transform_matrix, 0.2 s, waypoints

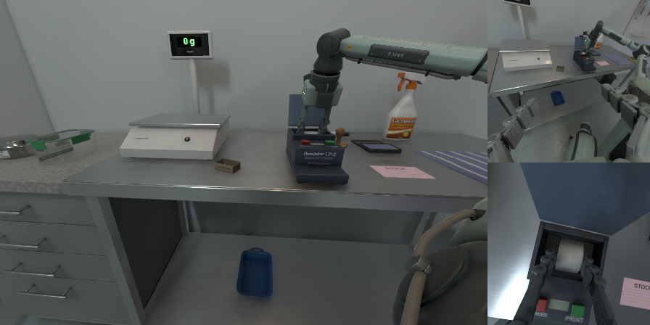R 436 -577 978, 25 -25 -93, -70 -71 0, 41. L 371 53 1145, 25 -88 -41, -85 -40 35, 116. Camera 139 -60 1123, 70 -60 -38, -65 -76 0
right matrix: 0.666 -0.702 0.251 0.436 -0.655 -0.712 -0.253 -0.577 0.357 0.004 -0.934 0.978; gripper: 0.041
left matrix: 0.468 -0.849 0.247 0.371 -0.262 -0.400 -0.878 0.053 0.844 0.346 -0.409 1.145; gripper: 0.116

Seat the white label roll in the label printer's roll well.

right matrix: 0.666 -0.702 0.251 0.436 -0.655 -0.712 -0.252 -0.577 0.356 0.003 -0.934 0.978; gripper: 0.055
